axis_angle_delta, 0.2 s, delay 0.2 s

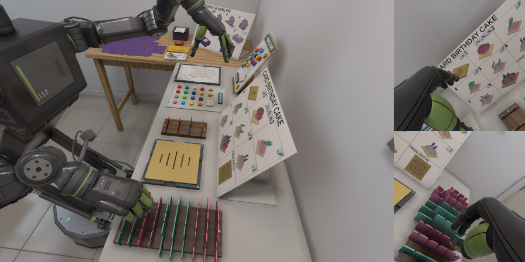R 504 -266 121, 23 3 -97, 97 11 23, 10, tips 15 35 124, 24 59 125, 6 59 125, -10 40 66, -21 39 60. L 580 189 323, 0 0 -100, -100 0 0, 96, tips 15 12 123, 21 -106 124, 4 -106 125, -13 -107 122, -28 -104 102. Base. Camera 667 -439 591, -13 70 -70, 97 22 5

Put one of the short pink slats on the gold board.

right position: 0.3 -0.2 -2.6; rotation: 0.09 -0.88 0.47 2.0; thumb: 0.0 0.0 0.0; index: 0.0 0.0 0.0; middle: 0.0 0.0 0.0; ring: 0.0 0.0 0.1; little: 0.0 0.0 0.1
left position: 0.0 0.0 0.0
base: 0.0 0.0 0.0
